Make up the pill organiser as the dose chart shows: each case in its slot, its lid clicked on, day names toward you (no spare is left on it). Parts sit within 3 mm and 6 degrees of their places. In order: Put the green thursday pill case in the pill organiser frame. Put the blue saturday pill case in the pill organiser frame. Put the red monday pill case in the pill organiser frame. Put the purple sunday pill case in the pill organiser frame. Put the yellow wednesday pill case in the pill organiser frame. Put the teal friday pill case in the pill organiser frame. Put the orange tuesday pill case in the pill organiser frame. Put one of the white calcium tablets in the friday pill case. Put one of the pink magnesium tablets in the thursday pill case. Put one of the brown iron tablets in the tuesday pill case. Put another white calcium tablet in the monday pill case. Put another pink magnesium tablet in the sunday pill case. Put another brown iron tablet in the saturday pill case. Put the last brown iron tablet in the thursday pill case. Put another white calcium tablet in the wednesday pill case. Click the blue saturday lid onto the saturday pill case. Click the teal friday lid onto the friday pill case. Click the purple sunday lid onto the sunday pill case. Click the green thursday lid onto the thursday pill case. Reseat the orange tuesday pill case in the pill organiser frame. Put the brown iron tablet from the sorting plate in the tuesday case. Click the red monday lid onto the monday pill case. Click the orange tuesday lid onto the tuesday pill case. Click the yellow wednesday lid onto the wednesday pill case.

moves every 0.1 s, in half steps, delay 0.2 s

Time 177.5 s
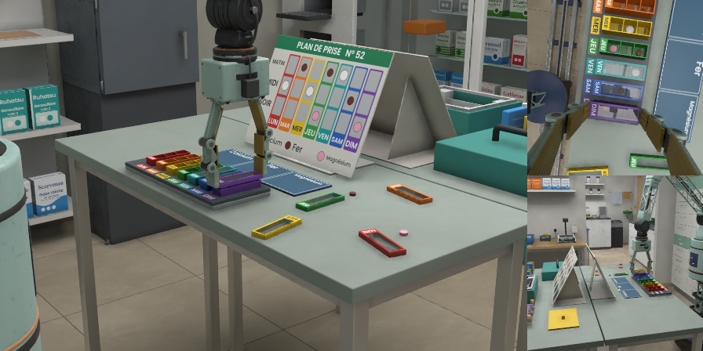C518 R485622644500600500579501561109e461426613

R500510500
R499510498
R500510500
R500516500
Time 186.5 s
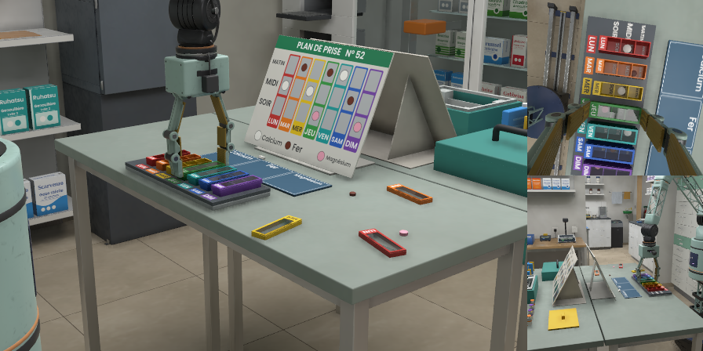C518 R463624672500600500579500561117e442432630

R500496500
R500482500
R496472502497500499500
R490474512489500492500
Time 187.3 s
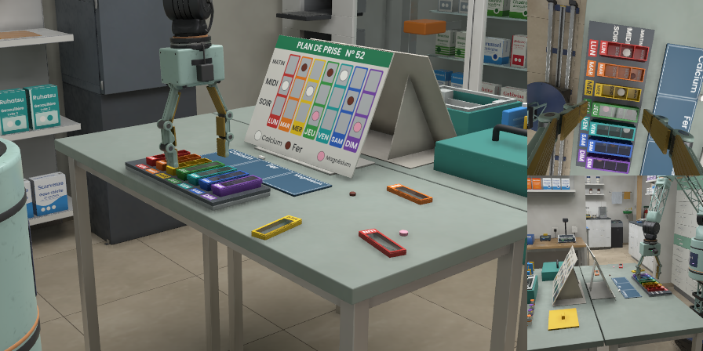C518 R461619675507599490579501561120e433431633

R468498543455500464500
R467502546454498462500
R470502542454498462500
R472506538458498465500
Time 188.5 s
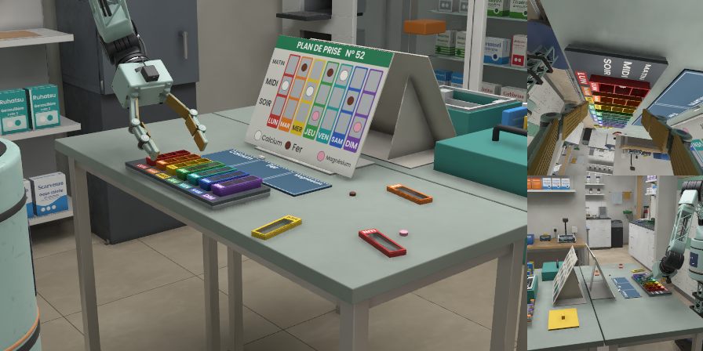C518 R449620691548562437580500561119e400479667

R501518502
R501532502
R502528499
R499512498
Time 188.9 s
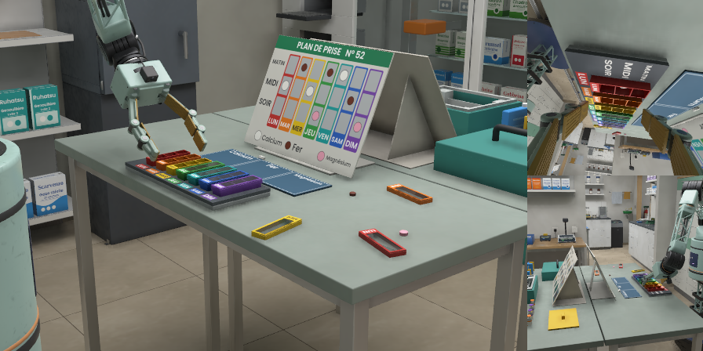C518 R448622691548562438579500561119e400482667

R500502500
hold
hold
R500500500500500500477
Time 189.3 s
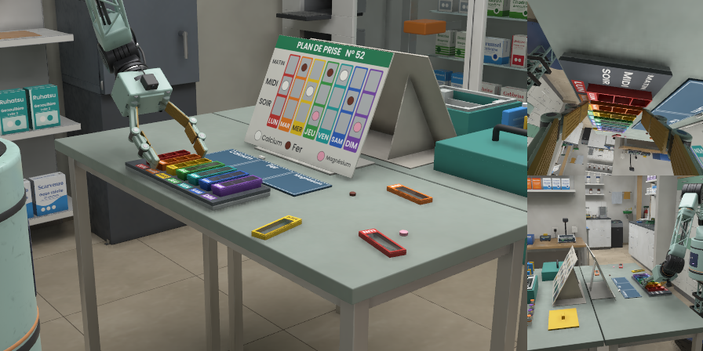C518 R448625691548561437579500561119e400483668

hold
hold
hold
hold
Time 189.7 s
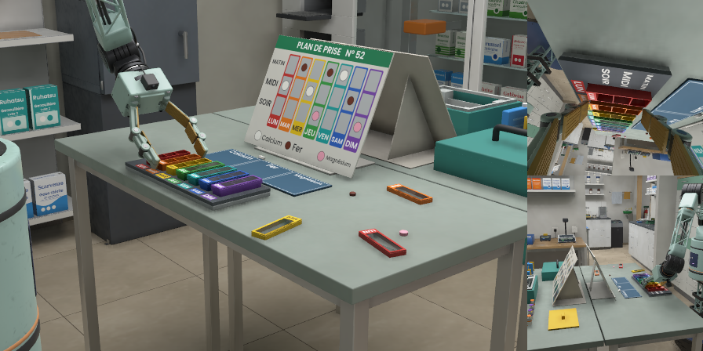C518 R449625691548561437579500561111e400483668

hold
hold
hold
R500488500
R500474500
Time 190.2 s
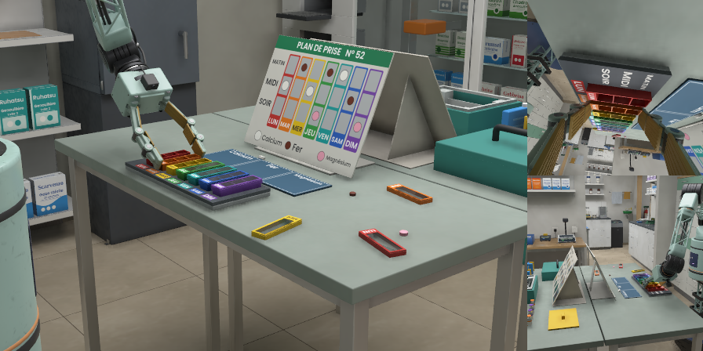C518 R449625691548561437579500561104e400483668

R500462500
R502460499504500503500
R521466501515500513500
R543478501529500523500
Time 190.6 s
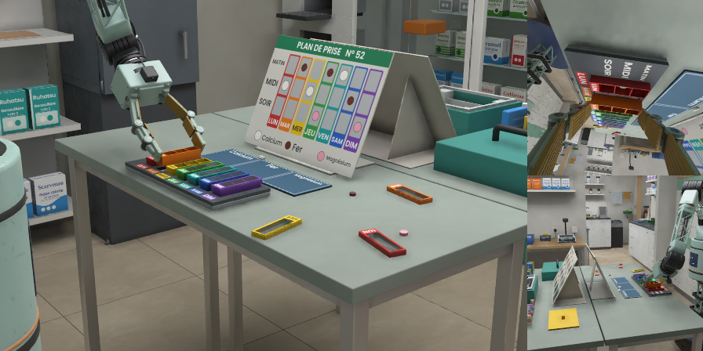C518 R449618691548563439579500561104e400476666

R557486498541502533500
R560492499549502540500
R564494502553502543500
R566498503555502542500
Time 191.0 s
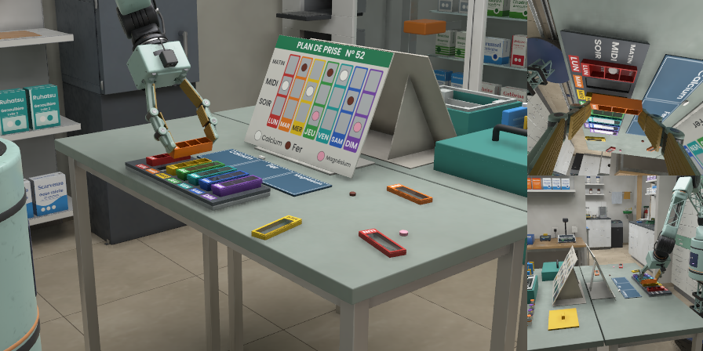C518 R459615691534584457579500562104e415453653

R562500503551502539500
R552500501544502534500
R546500502537500529500
R541500502533500526500
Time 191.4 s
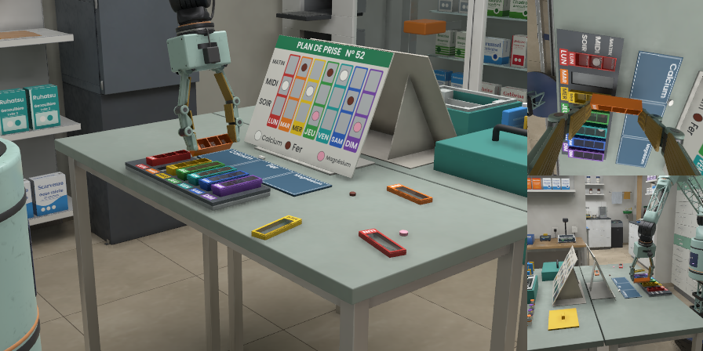C518 R472615692509599489579500561104e437437636

R538504501530500525500
R535506503529500522500
R533506504529500522500
R532506502526502521500
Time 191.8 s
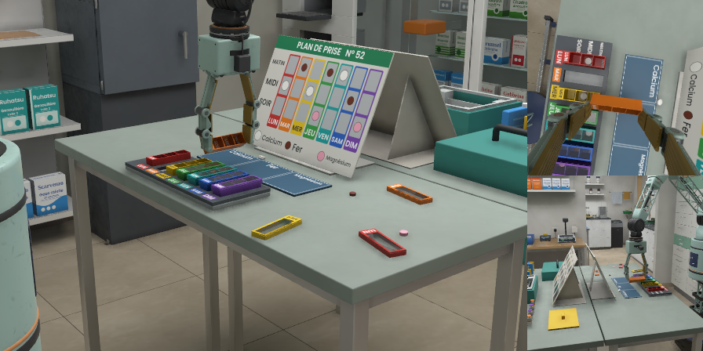C518 R480616692492599510579500562104e452435627

R534512501527502522500
R533520504529500522500
R534524505531500522500
R531526505529500523500
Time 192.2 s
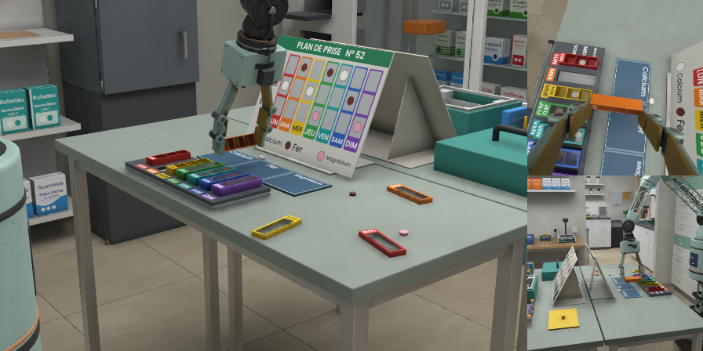C518 R487618693479594527579500561104e467439620

R521538503529500522500
R510550502528502520500
R503536501527502518500
R502512499527502518500
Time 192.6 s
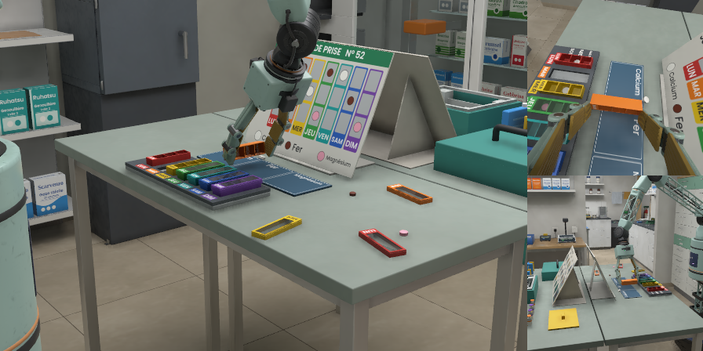C518 R491626693465583543579501562104e483451617

R500496500525500519500
R499496503526500521500
R501498502529500523500
R501496502535500525500
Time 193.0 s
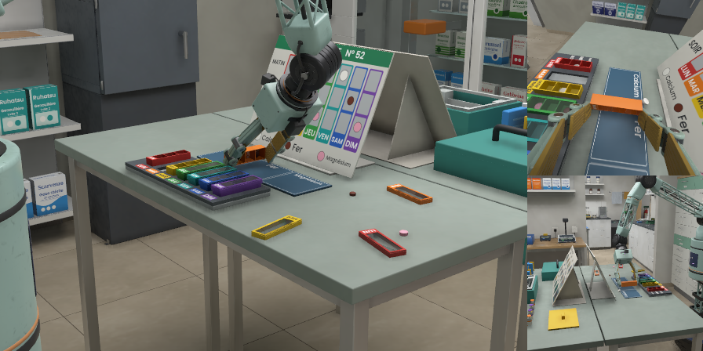C518 R491627693456570556579500561104e493460613

R501498502538500528500
R498498501537500529500
R500500500526502521500
R500500500
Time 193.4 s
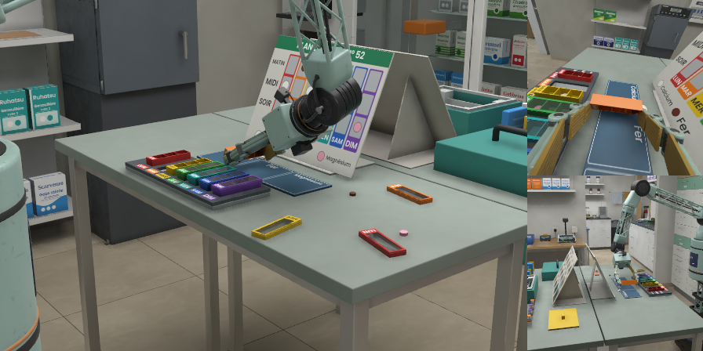C518 R491627693446547569579500562104e505476609

R493498508
R487494515
R484488521
R482482522
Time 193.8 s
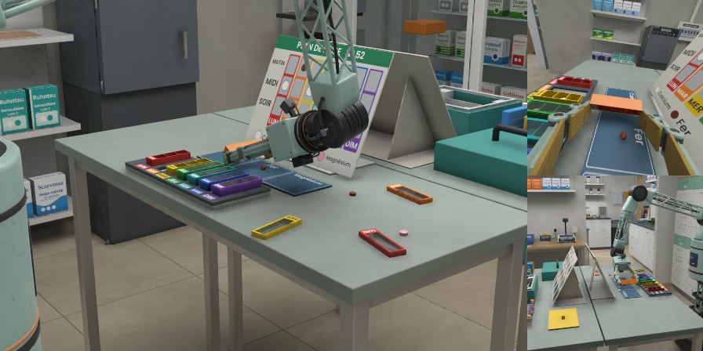C518 R490626695444541572579500561104e506480609

R487488515
R495496507
hold
hold
